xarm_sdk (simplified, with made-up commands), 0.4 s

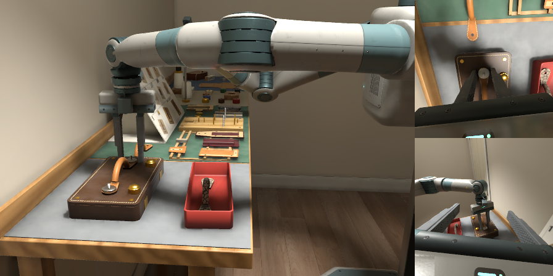R 711 -16 282, 24 97 -7, 93 -25 -26, 128. L 754 224 56, 0 0 -100, -99 -12 0, 38. Base. Camera 456 1162 398, 11 -95 -29, -99 -11 0
right.set_servo_cartesian([710.8, -16.1, 282.4, -105.4, -74.5, 0.8])
right.set_gripper_position(850)
left.set_servo_cartesian([753.9, 223.6, 56.0, 179.9, -0.1, -82.8])
left.set_gripper_position(254)
base.move(0.0, 0.0, 0.0)

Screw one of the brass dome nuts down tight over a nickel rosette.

right.set_servo_cartesian([710.7, -15.9, 282.5, -105.4, -74.5, 0.8])
left.set_servo_cartesian([750.0, 223.9, 72.2, 179.8, -0.1, -80.3])
left.set_gripper_position(287)
base.move(0.1, 0.0, 0.0)
